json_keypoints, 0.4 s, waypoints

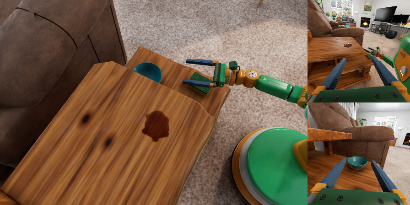R 338 -422 512, 88 -48 -5, -48 -88 -1, 80. L 292 107 748, 31 -91 -27, -91 -37 18, 80. Camera 576 12 1316, -9 -40 -91, -95 30 -4
{"right": {"points": [232.9, -364.5, 518.0, 362.0, -378.5, 512.5, 313.7, -466.1, 511.0]}, "left": {"points": [254.3, 216.0, 779.8, 246.1, 88.2, 757.1, 337.3, 124.8, 738.7]}}

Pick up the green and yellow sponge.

{"right": {"points": [234.2, -346.2, 514.2, 354.2, -393.7, 498.8, 283.8, -464.3, 492.3]}, "left": {"points": [254.3, 216.0, 779.6, 246.1, 88.3, 757.0, 337.4, 124.8, 738.6]}}
